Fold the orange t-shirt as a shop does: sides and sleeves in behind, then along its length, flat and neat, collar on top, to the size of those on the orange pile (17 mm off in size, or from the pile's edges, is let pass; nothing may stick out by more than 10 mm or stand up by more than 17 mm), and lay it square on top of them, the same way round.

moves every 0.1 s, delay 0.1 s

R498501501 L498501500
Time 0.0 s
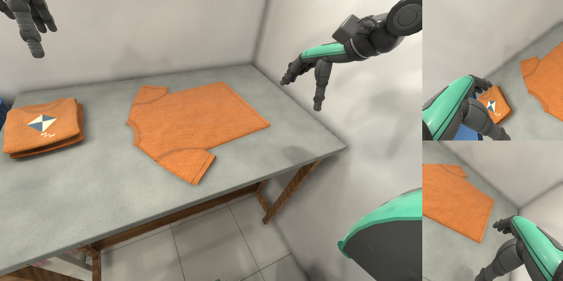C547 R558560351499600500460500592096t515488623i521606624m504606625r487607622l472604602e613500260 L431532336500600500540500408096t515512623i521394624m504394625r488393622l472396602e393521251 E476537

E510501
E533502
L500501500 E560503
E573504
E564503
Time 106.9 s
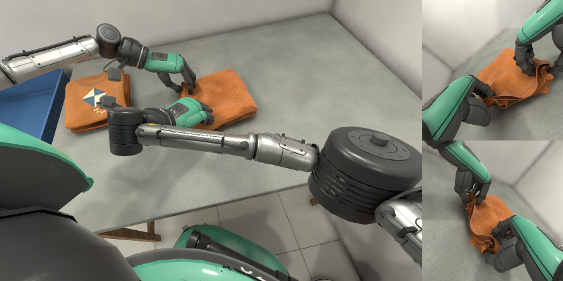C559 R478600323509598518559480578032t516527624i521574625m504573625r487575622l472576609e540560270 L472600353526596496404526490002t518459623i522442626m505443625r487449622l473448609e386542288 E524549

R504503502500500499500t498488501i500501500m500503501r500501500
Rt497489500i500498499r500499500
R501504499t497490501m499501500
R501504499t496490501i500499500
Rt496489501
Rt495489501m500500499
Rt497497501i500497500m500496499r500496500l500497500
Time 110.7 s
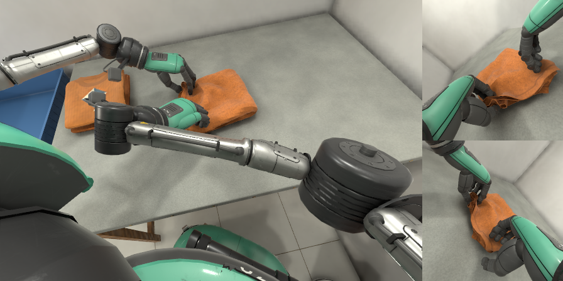C559 R473598318505599512560488579042t515518624i521575625m504575625r487575621l473578609e537563267 L472600353526596496404526490002t518459623i522442626m505443625r487449622l473448609e386542288 E524549

R498505498498500502500
R500508500498500501500
R501510500499500501500
hold
hold
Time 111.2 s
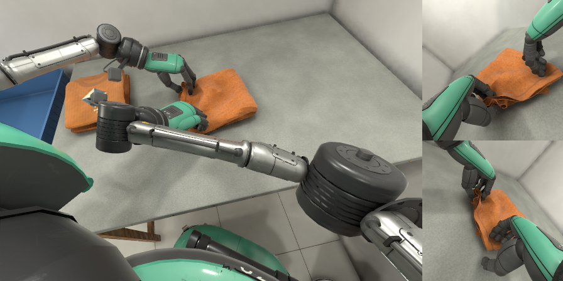C559 R473600317503599510560491579041t515518624i521574625m504575625r487575621l473578609e537565267 L472600353526596496404526490002t518459623i522442626m505443625r487449622l473448609e386542288 E524549

hold
R500504500499500500500i501501500
hold
Rm500501501
hold
R501503500
R503502500499500501500i500501500e508495504
R505501501498500501500e510493506
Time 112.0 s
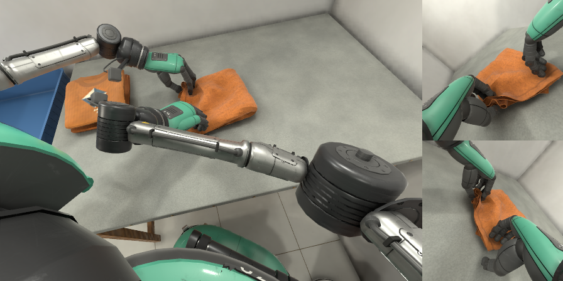C559 R473600317503600509560491579041t515518624i521575625m504575625r487575621l473578609e538564267 L472600353526596496404526490002t518459623i522442626m505443625r487449622l473448609e386542288 E524549

R507501502e511493505
R509501503e512496503
R510500503m499503502e512498502
R510501503e512498502
R509501503e511496503
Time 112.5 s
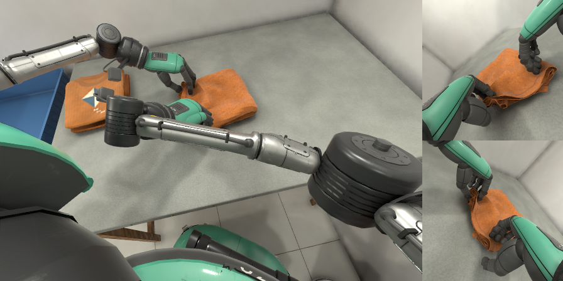C559 R477599319502600508560493579042t515518624i521575625m504575626r487575621l473578609e542561269 L472600353526596496404526490002t518459623i522442626m505443625r487449622l473448609e386542288 E524549

R506501502e509496502
Re505498501
Rm500503500
hold
hold
hold
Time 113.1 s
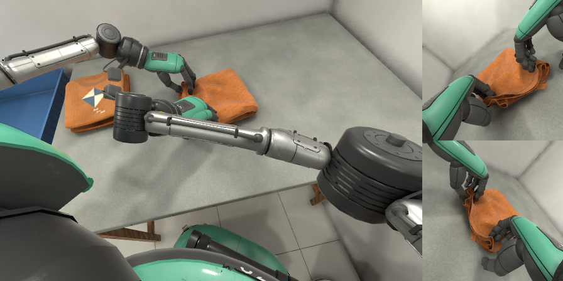C559 R479600319502600508560493579042t515518624i521575625m504576626r487575621l473578609e544560270 L472600353526596496404526490002t518459623i522442626m505443625r487449622l473448609e386542288 E524549

hold
R499500499502500499500t500496500i500503500m500506500r500504500l500504500
R499500499504500498500t500492500i500508500m500511500r500509500l500508500
R500499500505500496500m500512499
R500499500506500495500m500509499
R500499502506500496500m500502500
R501499503504500497500m500497500
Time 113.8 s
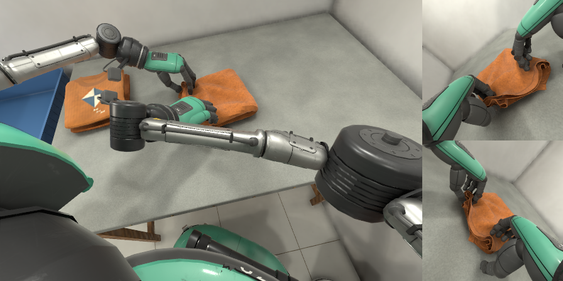C559 R479599320508598516560482578060t515511624i521583625m504589625r487584621l473585609e542559270 L472600353526596496404526490002t518459623i522442626m505443625r487449622l473448609e386542288 E524549

R504500507m500495500
R506502511m500496500
R508503512
R508503510499500501500
R506504507498500502500
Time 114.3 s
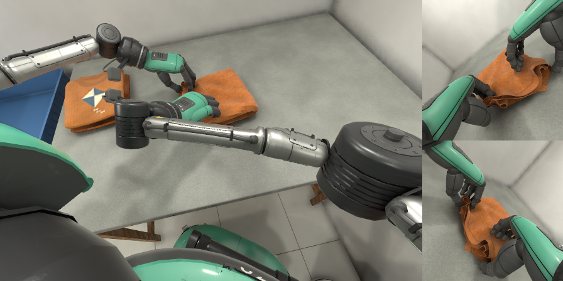C559 R482599325510598518559480578058t515510624i521583625m504583625r487584621l473586609e544558270 L472600353526596496404526490002t518459623i522442626m505443625r487449622l473448609e386542288 E524549

R505504504496500503500
R503504502495500504500
R502504501496500503500
R501503500498500502500
hold
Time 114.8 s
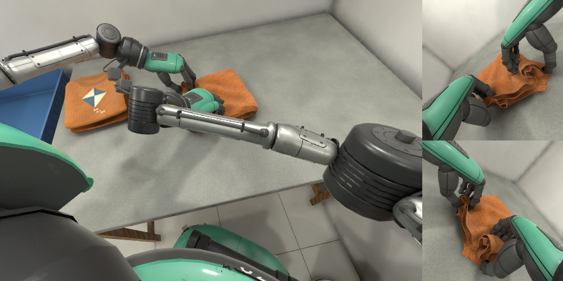C559 R483600327505599511560488579058t515510624i521583625m504583625r487584621l473586609e546559270 L472600353526596496404526490002t518459623i522442626m505443625r487449622l473448609e386542288 E524549

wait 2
Ri499500500
R500501500500500499500
R499499499503500497500m500501501e499495502
R498497497507500494500
R497495496511500492500
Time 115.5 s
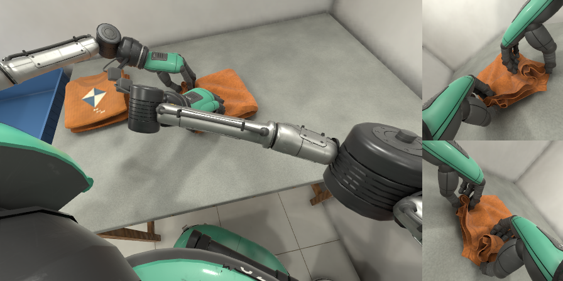C559 R483600327507599514560484579058t515510624i520583625m504583625r487584621l473586609e545558271 L472600353526596496404526490002t518459623i522442626m505443625r487449622l473448609e386542288 E524549

R496494495512500491500e493500499
R497495496511500492500i501500500e492506497
R498497496509500493500m500500499e494509496
R498499497505500496500e497506497
hold
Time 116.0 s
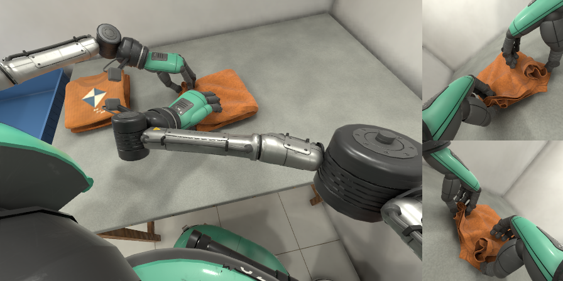C559 R483597326520592533556462573058t515510624i521583625m504584625r487584621l473586609e541560269 L472600353526596496404526490002t518459623i522442626m505443625r487449622l473448609e386542288 E524549

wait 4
R500501500
R501501500
hold
hold
hold
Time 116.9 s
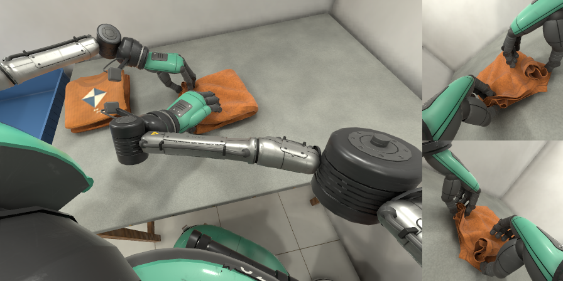C559 R483597326521592533556461573058t515510624i521583625m504584625r487584621l473586609e541560269 L472600353526596496404526490002t518459623i522442626m505443625r487449622l473448609e386542288 E524549

R502500503499499501500t500494500i500506500m500505500r500505500l500503500
R504500506498498503500t500489500i500511500m500511500r500511500l500508499e510505499
R505500506496498505500t500489500i500510500
R505501505494499506500l500504499
R505502505493499506500l500504499
